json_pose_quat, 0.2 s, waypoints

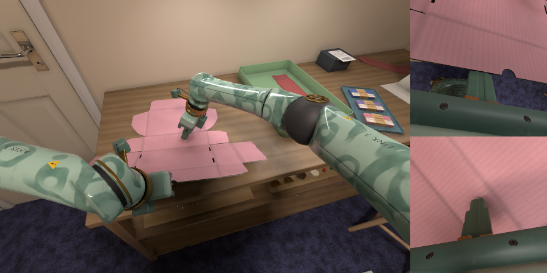R 618 -30 817, 3 34 -94, 85 -50 -15, 0. L 383 56 895, 39 -17 -91, -6 -99 16, 0. Base. Head -11 48. Camera 163 -15 1318, 65 -13 -75, -19 -98 0
{"right": {"position": [0.618, -0.030, 0.817], "rotation": [0.141, -0.862, -0.477, -0.097], "gripper": 0.000}, "left": {"position": [0.383, 0.056, 0.895], "rotation": [0.085, 0.976, -0.016, 0.200], "gripper": 0.000}, "base": [0.000, 0.000, 0.000], "head": [-0.193, 0.845]}

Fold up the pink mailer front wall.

{"right": {"position": [0.618, -0.029, 0.811], "rotation": [0.142, -0.862, -0.477, -0.094]}, "left": {"position": [0.421, 0.053, 0.944], "rotation": [0.082, 0.974, -0.017, 0.209]}}
